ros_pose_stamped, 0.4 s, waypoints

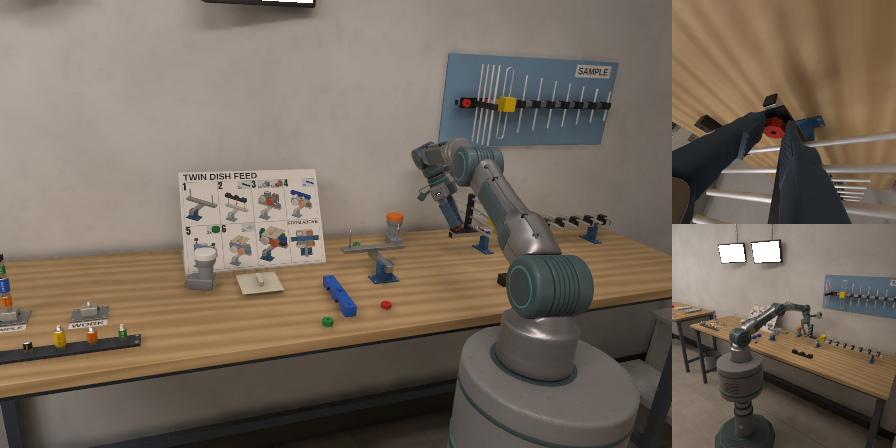R 539 -476 104, -47 -22 -85, 40 -92 2, 24. Base. Camera -312 943 631, 67 -67 -33, -69 -72 5
pose: {position: {x: 0.5395, y: -0.4757, z: 0.1035}, orientation: {x: 0.942, y: 0.194, z: -0.264, w: 0.064}}
gripper: {position: 0.0242}
base: {forward: 0.0000, left: 0.0000, turn_left: 0.000}

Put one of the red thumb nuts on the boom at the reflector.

pose: {position: {x: 0.5388, y: -0.4755, z: 0.0990}, orientation: {x: 0.944, y: 0.189, z: -0.264, w: 0.065}}
gripper: {position: 0.0364}
base: {forward: -0.0001, left: -0.0004, turn_left: 0.000}
